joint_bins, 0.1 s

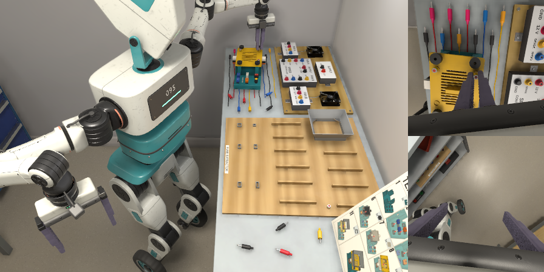R joints 82 112 -54 124 -70 112 -139, 220 -470 229, 0 0 -100, -40 -92 0, 128. L joints 73 118 -83 61 101 -87 -106, 80 785 111, 0 0 -100, 76 65 0, 10. Torso joints 370. Base. Camera 764 -647 993, -44 57 -69, 83 56 -6

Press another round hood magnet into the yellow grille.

128 128 128 128 128 128 128 255 129 128 125 128 129 130 128 1 128 128 128 128
